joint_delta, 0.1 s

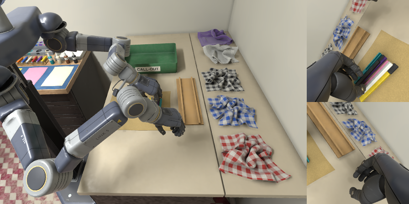R joints 43 74 -61 81 65 -78 3, 602 -214 86, 0 1 -100, 91 42 0, 21, tips 15 29 124, 21 65 125, 4 65 125, -13 66 122, -27 68 109. L joints 4 77 -74 87 36 -99 54, 528 -22 54, 5 25 -97, -98 20 1, 16, tips 15 -31 124, 21 -63 126, 4 -62 125, -13 -63 122, -28 -65 109. Torso joints 560. Base. Camera 602 -637 641, -7 71 -70, 100 4 -7

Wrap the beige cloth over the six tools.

R499500500500500500500501t500499500i500500500m500500500r500500500l500500500 L563492529512521541451501t500500500i500500500m500500500r500500500l500501500 B500500500
